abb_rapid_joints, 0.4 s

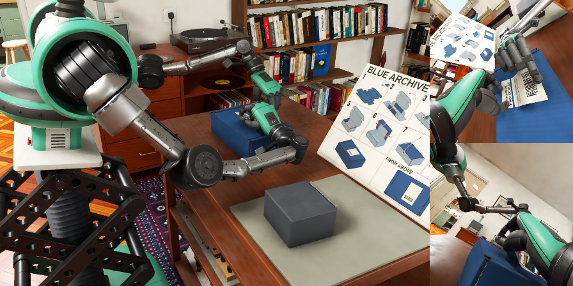R joints 46 19 -30 58 136 -87 -97, 515 -26 836, -15 92 -37, -5 37 93, 0, tips 18 44 124, 16 56 125, 6 45 63, -10 43 56, -22 41 51. L joints 65 10 -40 70 62 -78 -38, 604 -12 821, 0 -1 -100, -29 96 -1, 16, tips 15 -26 124, 14 -70 125, 6 -44 74, -10 -40 66, -21 -39 60. Torso joints 182. Base. Camera -4 -962 1298, 37 81 -46, 91 -42 -2
T_ROB_R: MoveAbsJ [45.9,18.7,-29.9,58.1,136.4,-87.3,-97.1], vmax, fine, tool0;
T_ROB_R: g_MoveTo 0.0;
T_ROB_R: Set_thumb [18.0,44.0,123.5];
T_ROB_R: Set_index [16.2,55.9,124.6];
T_ROB_R: Set_middle [6.5,45.3,62.9];
T_ROB_R: Set_ring [-10.5,42.5,56.2];
T_ROB_R: Set_little [-22.0,41.4,51.3];
T_ROB_L: MoveAbsJ [64.6,10.4,-39.6,70.0,61.9,-78.5,-38.1], vmax, fine, tool0;
T_ROB_L: g_MoveTo 16.3;
T_ROB_L: Set_thumb [14.9,-25.6,124.0];
T_ROB_L: Set_index [14.3,-69.9,125.4];
T_ROB_L: Set_middle [6.3,-43.7,73.9];
T_ROB_L: Set_ring [-9.8,-40.4,65.9];
T_ROB_L: Set_little [-21.4,-39.0,59.8];
Set_torso [181.6];
Set_base [0.0,0.0,0.0];

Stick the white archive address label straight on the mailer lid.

T_ROB_R: MoveAbsJ [46.1,18.8,-29.9,58.0,136.3,-87.3,-97.0], vmax, fine, tool0;
T_ROB_R: Set_thumb [18.0,45.5,123.0];
T_ROB_R: Set_index [16.2,54.9,124.1];
T_ROB_R: Set_ring [-10.7,42.8,55.9];
T_ROB_R: Set_little [-21.4,41.4,51.9];
T_ROB_L: MoveAbsJ [64.4,10.4,-39.8,69.3,61.5,-78.3,-38.3], vmax, fine, tool0;
T_ROB_L: g_MoveTo 19.4;
T_ROB_L: Set_thumb [15.8,-24.3,124.4];
T_ROB_L: Set_index [14.8,-69.7,125.7];
T_ROB_L: Set_middle [5.9,-43.7,74.5];
T_ROB_L: Set_ring [-10.6,-40.5,65.8];
T_ROB_L: Set_little [-21.2,-39.0,59.9];
Set_base [0.1,0.0,0.0];
